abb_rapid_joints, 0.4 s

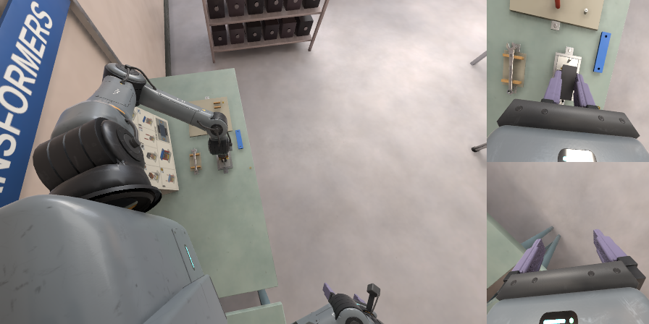R joints -4 -6 5 106 59 -94 72, 398 -280 142, 18 15 -97, 68 -73 1, 94. L joints 5 67 -47 111 -59 -59 5, 277 442 110, 12 38 -92, 95 -31 0, 27. Torso joints 615. Base. Head 62 69. Camera 186 49 922, 17 32 -93, 88 -47 0
T_ROB_R: MoveAbsJ [-4.2,-6.3,4.6,106.2,59.4,-93.9,72.3], vmax, fine, tool0;
T_ROB_R: g_MoveTo 94.0;
T_ROB_L: MoveAbsJ [4.5,67.5,-47.4,111.3,-59.4,-59.0,4.6], vmax, fine, tool0;
T_ROB_L: g_MoveTo 26.6;
Set_torso [615.2];
Set_base [0.0,0.0,0.0];
Set_head [62.1,68.7];

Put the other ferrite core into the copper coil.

T_ROB_L: MoveAbsJ [4.3,66.8,-48.4,109.9,-56.4,-59.2,2.1], vmax, fine, tool0;
T_ROB_L: g_MoveTo 16.7;
Set_base [-0.1,-0.1,0.0];
Set_head [62.0,68.7];
